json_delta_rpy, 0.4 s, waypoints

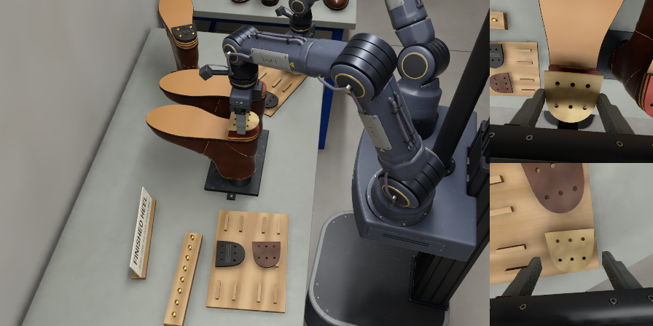R 431 -406 59, 0 0 -100, -40 -92 0, 82. L 472 101 260, 0 0 -100, 13 -99 0, 70. Base. Camera 211 971 1189, 18 -61 -77, -96 -27 -1

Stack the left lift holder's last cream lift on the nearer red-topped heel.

{"right": {"position": {"x": 0.4, "y": -0.2, "z": -23.1}}, "left": {"position": {"x": 0.0, "y": -0.8, "z": -13.4}, "rotation": {"roll": -0.1, "pitch": 0.6, "yaw": -0.8}, "grip": 0.55}, "base": {"forward": 0.1, "left": -0.1, "turn_left": 0.0}}
